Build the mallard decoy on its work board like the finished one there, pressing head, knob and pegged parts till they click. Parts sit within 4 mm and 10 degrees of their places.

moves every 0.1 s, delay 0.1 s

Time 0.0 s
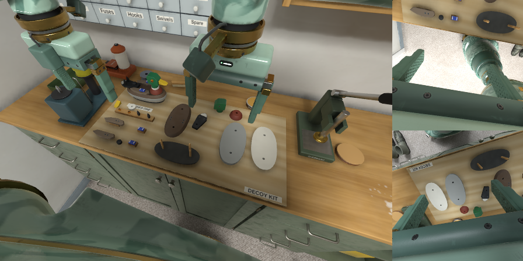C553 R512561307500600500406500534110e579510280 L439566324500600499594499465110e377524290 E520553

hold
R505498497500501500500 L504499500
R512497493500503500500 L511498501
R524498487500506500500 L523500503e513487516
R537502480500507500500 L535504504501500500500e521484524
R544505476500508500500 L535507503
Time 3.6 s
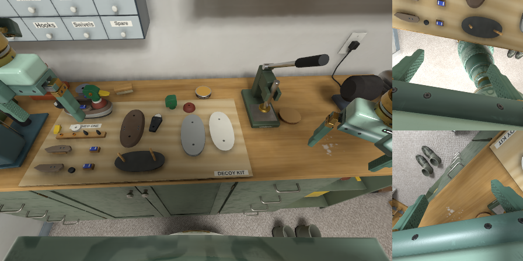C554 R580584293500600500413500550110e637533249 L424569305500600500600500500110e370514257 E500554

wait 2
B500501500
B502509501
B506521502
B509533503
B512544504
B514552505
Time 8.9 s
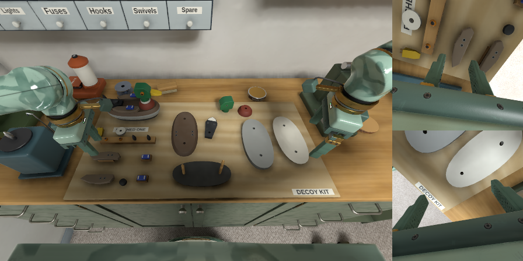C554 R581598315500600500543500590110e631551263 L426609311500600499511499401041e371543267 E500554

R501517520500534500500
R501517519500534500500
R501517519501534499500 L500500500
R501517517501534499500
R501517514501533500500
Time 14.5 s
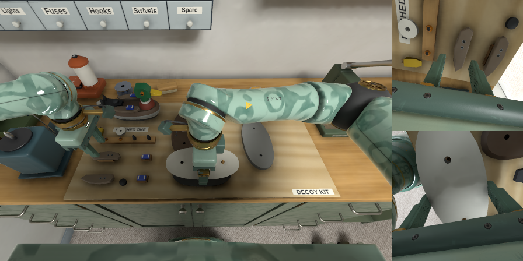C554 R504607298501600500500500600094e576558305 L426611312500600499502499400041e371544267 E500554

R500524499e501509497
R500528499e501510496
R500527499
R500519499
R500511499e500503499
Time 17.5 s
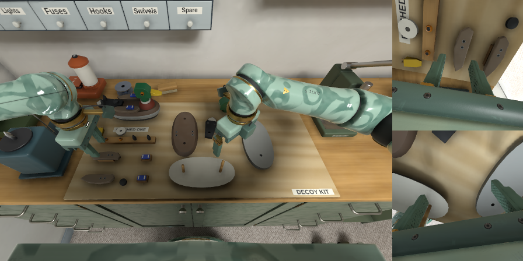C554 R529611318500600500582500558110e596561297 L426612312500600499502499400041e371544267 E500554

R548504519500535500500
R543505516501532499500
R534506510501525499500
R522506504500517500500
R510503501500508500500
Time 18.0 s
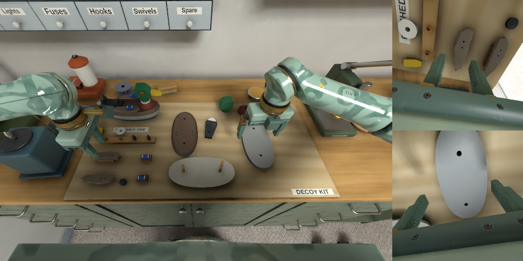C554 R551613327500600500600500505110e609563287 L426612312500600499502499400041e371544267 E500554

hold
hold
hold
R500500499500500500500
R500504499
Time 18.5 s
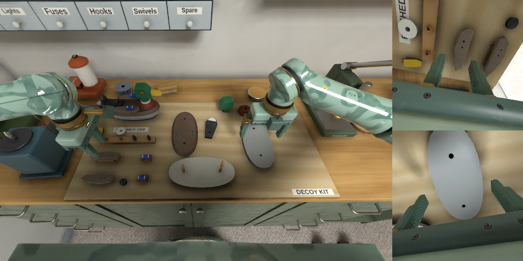C554 R552614327500600500600500501110e611563285 L426612312500600499502499400041e371544267 E500554

R500514498
R501522498
R501525498
R500521499
hold
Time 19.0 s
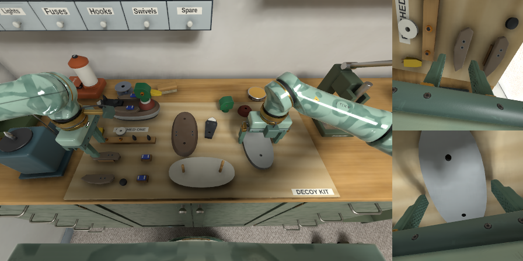C554 R552623326500600500600500501110e610567283 L426612312500600499502499400041e371544267 E500554

R500502499500499501475
hold
R500500500500500500500
R500500500
R500496500500498500500
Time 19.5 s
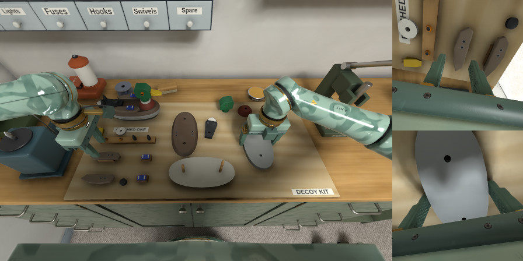C554 R552625326500600500600500501098e610569283 L426612312500600499502499400041e371544267 E500554

R499487499500494500500
R494476497500487500500
R486467491500478500500
R477463486500471500500
R469465482500468500500
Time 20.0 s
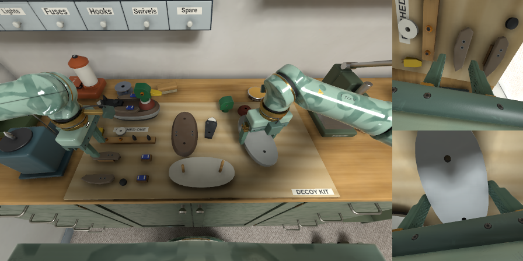C554 R548614324500600500597500526098e610563286 L426612312500600499502499400041e371544267 E500554

R463470479499467500500
R460475477499467500500
R458478476500468500500
R457481475500468500500
R457485474500468500500
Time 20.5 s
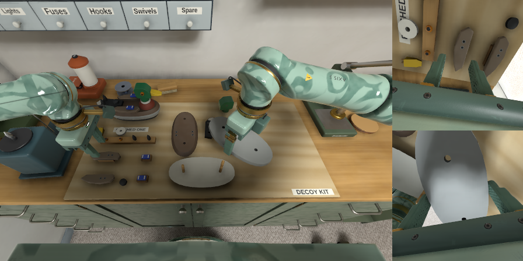C554 R528600312500600500564499577098e600554297 L426612312499600499502499400041e371544267 E500554

R457488474499468501500
R459491475499468501500
R462497478500469501500
R470503483500473501500
R484508490500483500500e483507503
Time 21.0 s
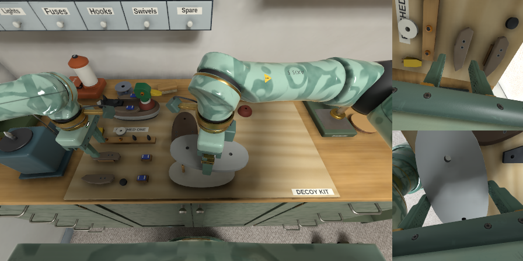C554 R507596299500600500510500599098e580548306 L426612312500600499502499400041e371544267 E500554

R495509496500492500500e494509500
R500506499e500505500
Re501500500
hold
hold
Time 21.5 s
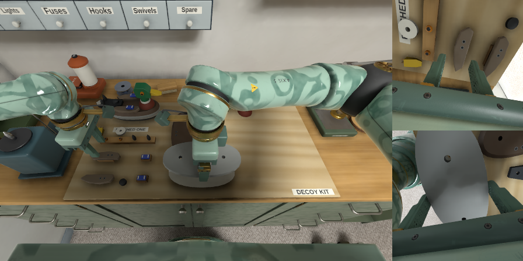C554 R504599298500600500499500600098e576550307 L426611312500600499502499400041e371544267 E500554

R501501500
R502503500
R501505500
R501507499
R500513499
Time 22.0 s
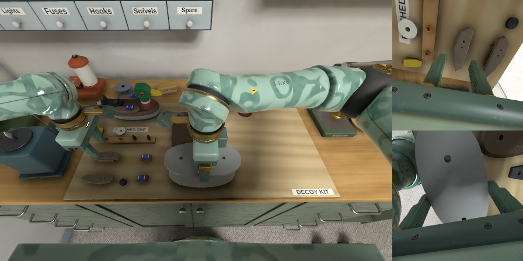C554 R504601298500600500499500600098e576551307 L426612312500600499502499400041e371544267 E500554

R500518500
R500516500
R500512500
R500514499
R500519500
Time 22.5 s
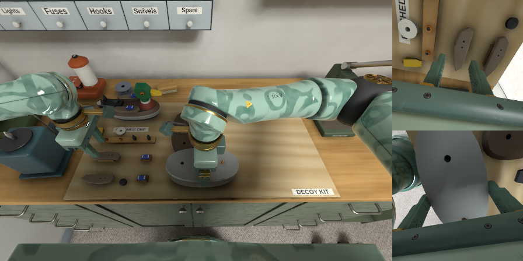C554 R505609298500600500499500600098e576555306 L426612312500600499502499400041e371544267 E500554

R500520500
R500519500
R500514500
R500509500
R500504500
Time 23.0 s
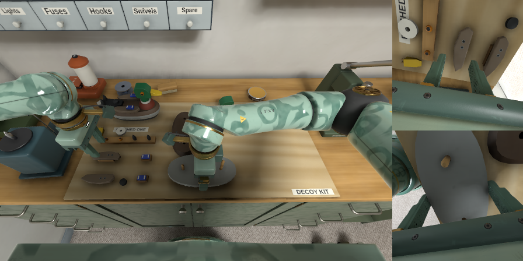C554 R505618298500600500499500600098e576560304 L426612312500600499502499400041e371544267 E500554

hold
hold
R500500500
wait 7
R500500500500500500510 L501506498
L502513497501501499500
L502518497
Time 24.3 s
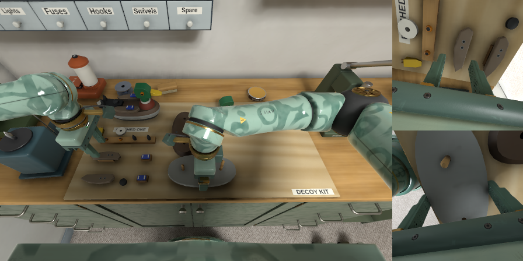C554 R505618298500600500499500600108e577561304 L426612311500600499502499400041e371545267 E500554

R500498499 L500518497
R500490499 L500517498
R501483501500503500500 L500514499
R506483508500512500500 L500508499
R513486516500523500460 L501502500500500500473
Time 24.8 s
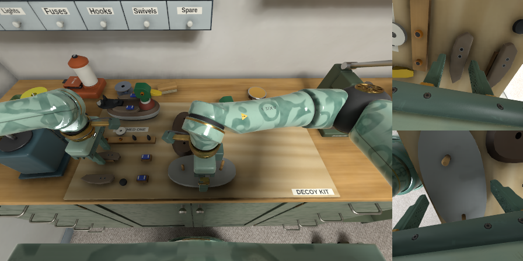C554 R505615298500600500501500600108e577559305 L427622310500600500501500400041e372548267 E500554

R520490524500530500460 L501500500
R524494530500532500467
R527496533500533500500
R528497534500533500500 L500498500
R528499534500532499500e517504492 L500491500500498500500
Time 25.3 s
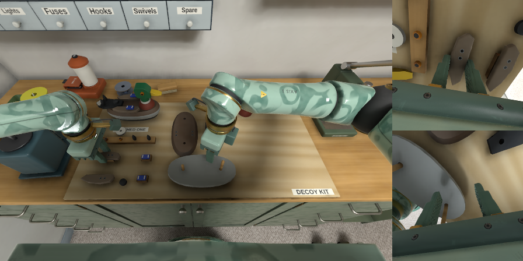C554 R515610311500600500551500586057e587558302 L427622310500600500501500400027e372549267 E500554

R528500535501532499500 L503483501500495500500
R528500535501533500500 L514481505500484500500
R528501535501533500500 L527484511500474500500
R528502535500532500500 L538489516500468500500
R527503534500532499500 L543492518500466500500
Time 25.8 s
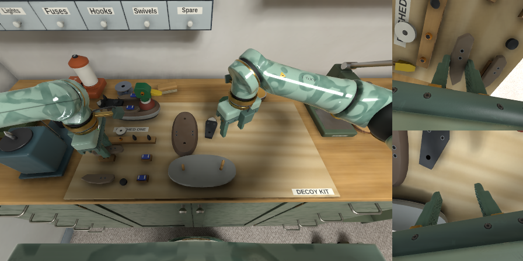C554 R530610330500600500591500541057e595559298 L432615313500600500523500403027e374546272 E500554

R526505532501532499500e503498499 L545493519500465500500
R524507529501531500500 L547494519500465499500
R517508520501526500500 L547496519501466499500
R509508511501519500500 L547498519501466500500
R503504505501510499500 L546499518501465500500
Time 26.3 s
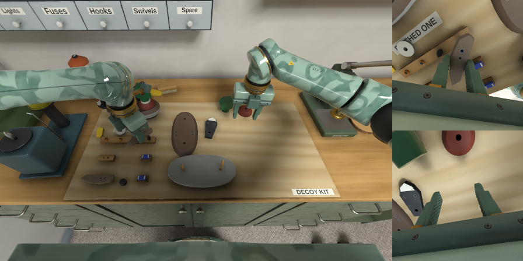C554 R542613346500600499599500486057e596560297 L456612323500600499576500435027e392544292 E500554

L545501518501465499500
L542504517501466499500
L536507515501468499500
L522511509501477499500
L509512503501488499500
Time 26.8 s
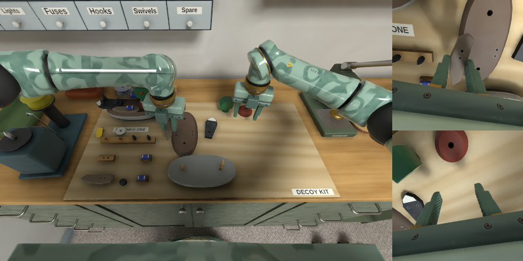C554 R543614347500600500597500477057e595561297 L479614333500600499600500492027e415543304 E500554

L501509500500495500500
L499503500500499500500
hold
hold
hold
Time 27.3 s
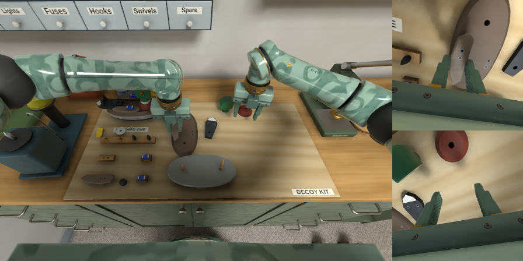C554 R543614347500600500597500477057e595561297 L481618334500600500600500503027e417544305 E500554

hold
hold
L499499499
hold
L500499499
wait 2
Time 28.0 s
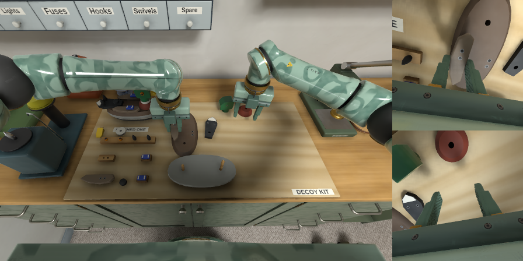C554 R543614347500600500597500477057e595561297 L481617334500600500600500503027e417544305 E500554

L500503498500499500500
L500507497499499499500
L500508497
L500507499
L500508500
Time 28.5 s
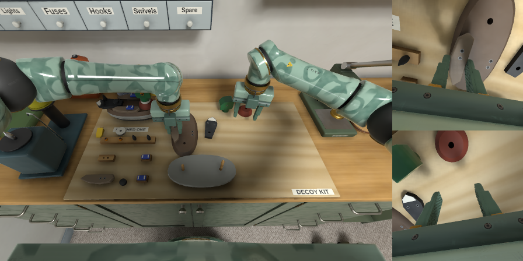C554 R543614347500600500597500477057e595561297 L481620333501600499600499504027e417546305 E500554

L500510500
L500510499
L500512499
L500512499
hold
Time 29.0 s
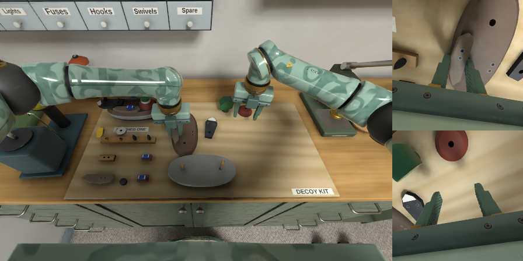C554 R543614348500600500597500477057e595561298 L481622334501600500600499504027e418548305 E500554

hold
hold
L500505499
L500500499
L500494499
L500487499500503500500
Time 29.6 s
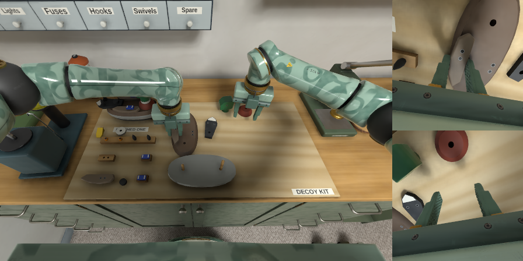C554 R543614347500600500597500477057e595561297 L481622333501600500600499505027e417548305 E500554

L501475498500513500500
L503465495500524500500
L506460491500531500500
L509460487500534501500
L512464482500535501500
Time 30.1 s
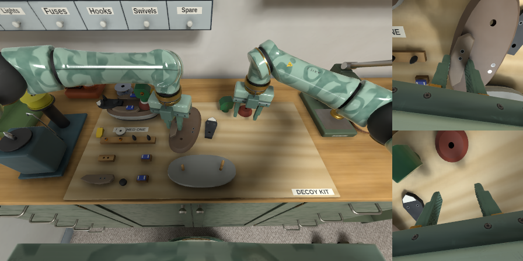C554 R543614347500600500597500477057e595561297 L482609331501600499596499474027e416541305 E500554

L516468477500535500500
L518473473500535500500
L520478471500534500500
L521484469500534500500
L521490468500535500500
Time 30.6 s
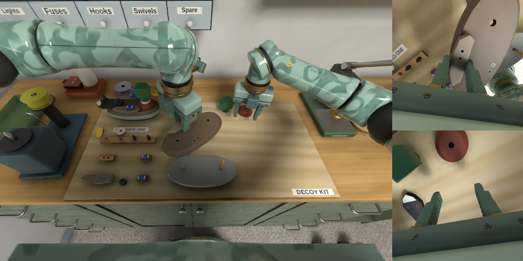C554 R543614347500600500597500477057e595561297 L491593319500600500561500421027e420533306 E500554

L520498470500535501500
L517506474500532501500
L511512483499524500500
L505514492499514499500
L501510498500506499500
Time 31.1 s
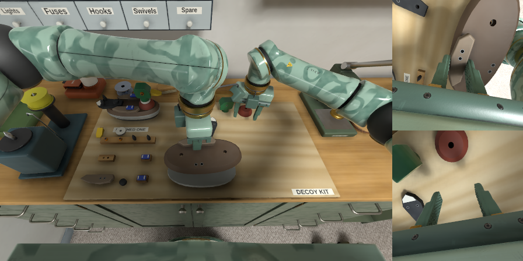C554 R543614347500600500597500477057e595561297 L500593305499600500507500400027e428536308 E500554

hold
hold
hold
L499502500
L498504500499499500500
